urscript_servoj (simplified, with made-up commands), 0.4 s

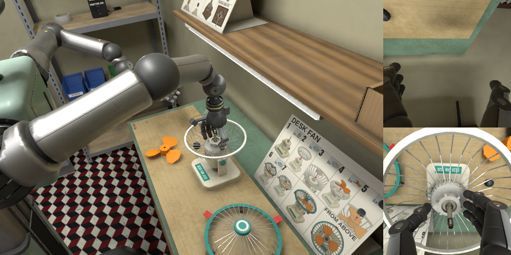R joints 107 -4 -128 64 -59 33 65, 623 -1 197, -1 1 -100, -11 99 1, 64, tips 0 -41 145, 23 40 147, 0 40 147, -23 40 146. L joints 111 80 -124 129 -40 -44 29, 572 377 255, 76 11 -64, -3 99 13, 126, tips 0 92 134, 23 -91 135, 0 -90 136, -23 -90 136. Torso joints 802. Base. Camera 310 -695 850, 24 75 -61, 92 -37 -10
right: servoj([1.8670, -0.0624, -2.2424, 1.1179, -1.0383, 0.5683, 1.1282])
right: rq_move(126)
right: set_thumb([0.000, -0.041, 0.145])
right: set_index([0.023, 0.040, 0.147])
right: set_middle([0.000, 0.040, 0.147])
right: set_ring([-0.023, 0.040, 0.146])
left: servoj([1.9350, 1.3898, -2.1624, 2.2470, -0.6959, -0.7652, 0.5002])
left: rq_move(0)
left: set_thumb([0.000, 0.092, 0.134])
left: set_index([0.023, -0.091, 0.135])
left: set_middle([0.000, -0.090, 0.136])
left: set_ring([-0.023, -0.090, 0.136])
set_torso([0.802])
set_base([0.000, 0.000, 0.0000])

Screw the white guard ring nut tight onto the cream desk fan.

right: servoj([1.8642, -0.0759, -2.2490, 1.0998, -1.0354, 0.5787, 0.2717])
right: set_middle([0.000, 0.040, 0.146])
right: set_ring([-0.023, 0.040, 0.147])
left: servoj([1.9343, 1.3905, -2.1628, 2.2472, -0.6935, -0.7656, 0.4981])
left: set_ring([-0.023, -0.091, 0.135])
set_base([0.000, 0.000, -0.0002])
